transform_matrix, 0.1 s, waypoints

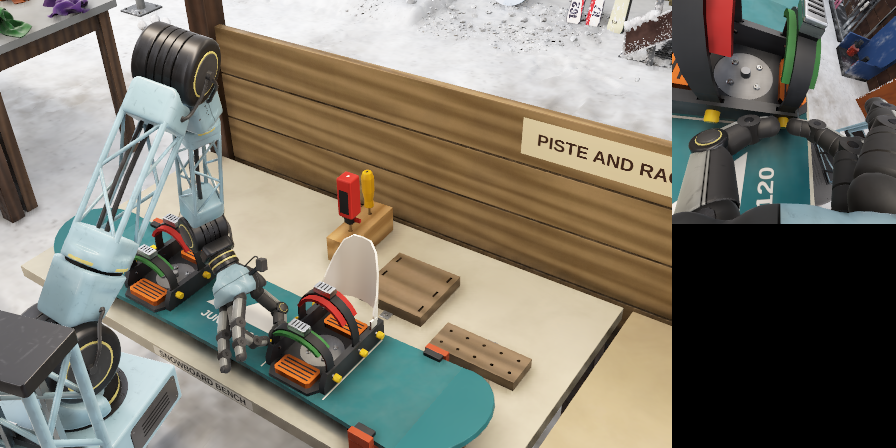R 409 -179 87, -39 -67 -63, -92 28 26, 7, tips 0 -17 158, 30 110 168, 0 13 160, -30 110 169. Base. Camera -652 -810 1239, 75 33 -58, 36 -93 -6
matrix: 0.000 -0.922 -0.387 0.409 -0.684 0.283 -0.673 -0.179 0.730 0.264 -0.631 0.087; gripper: 0.007; thumb: 0.000 -0.017 0.158; index: 0.030 0.110 0.168; middle: 0.000 0.013 0.160; ring: -0.030 0.110 0.169
base: 0.000 0.000 0.000

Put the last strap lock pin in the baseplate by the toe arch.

matrix: 0.000 -0.922 -0.387 0.409 -0.684 0.283 -0.673 -0.179 0.730 0.265 -0.630 0.087; gripper: 0.000; thumb: 0.000 -0.016 0.158; middle: 0.000 0.011 0.159
